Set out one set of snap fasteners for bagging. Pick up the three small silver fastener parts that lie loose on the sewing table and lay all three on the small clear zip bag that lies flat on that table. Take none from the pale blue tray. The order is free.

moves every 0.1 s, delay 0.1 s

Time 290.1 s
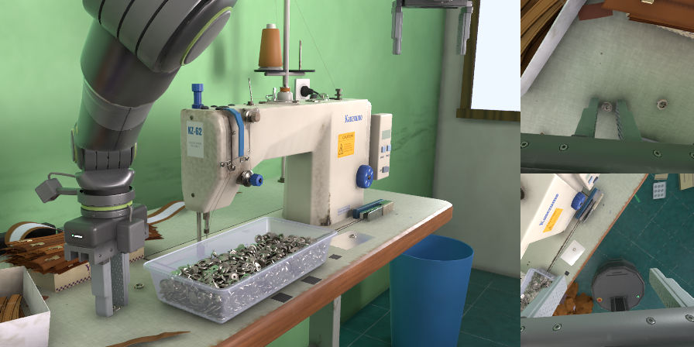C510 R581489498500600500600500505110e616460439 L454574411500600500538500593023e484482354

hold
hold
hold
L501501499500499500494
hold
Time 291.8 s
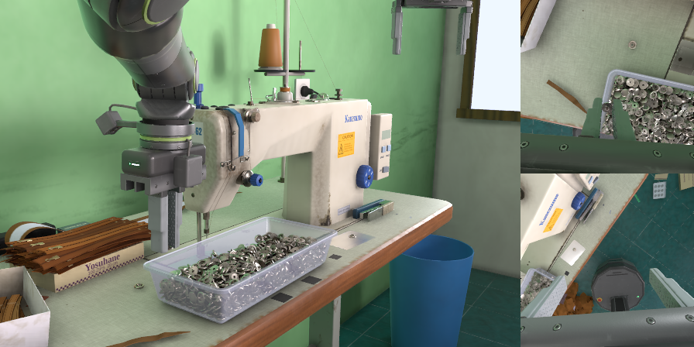C510 R581489498500600500600500505110e616460439 L477552413497600501549501587013e484478341

L544495525501504500500
L543497526501504500500
L543498528502503500500
L541499530502503500500
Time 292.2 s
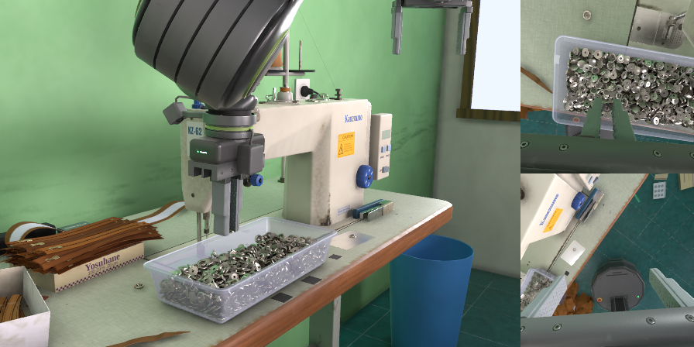C510 R581489498500600500600500505110e616460439 L496551425497600503554500584013e499492350

L539500531501503499500
L537501533
L535502536500502500500
L533503538500503500500
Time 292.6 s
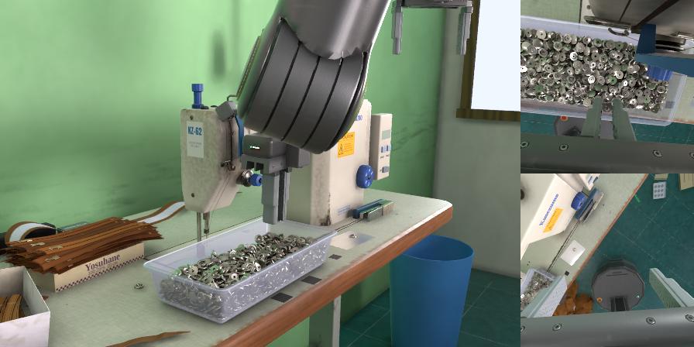C510 R581489498500600500600500505110e616460439 L512552440498600503557499582013e515501365

L532504539500503500500
L530506539500503500500
L528507539500503500500
L527510540500503500500
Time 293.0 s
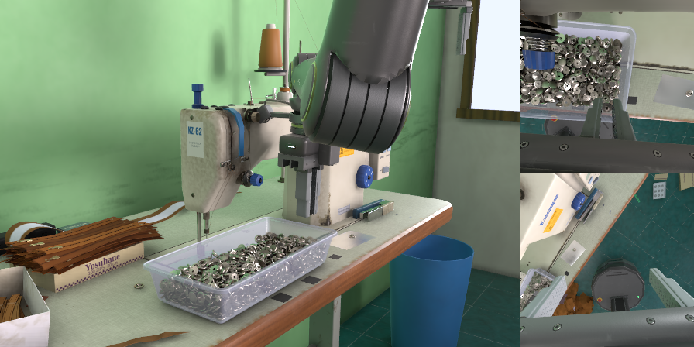C510 R581489498500600500600500505110e615460439 L525555458498600503561499579013e528503383

L525514540500503500500
L524518538500503500500
L522522536501503500500
L518523529501503500500
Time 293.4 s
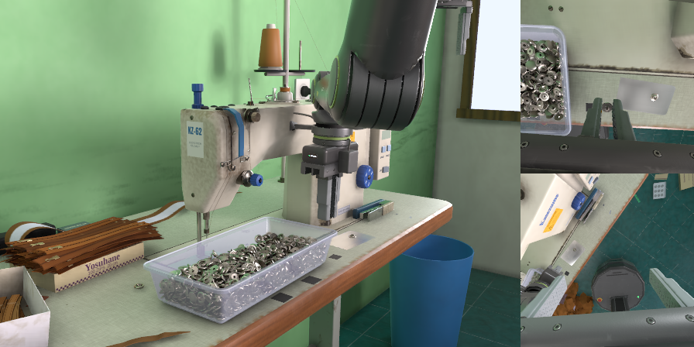C510 R581489498500600500600500505110e615460439 L535563475498600502564500576013e536499401

L514522521500503500500
L509519513
L505514507501501501500
L503509503
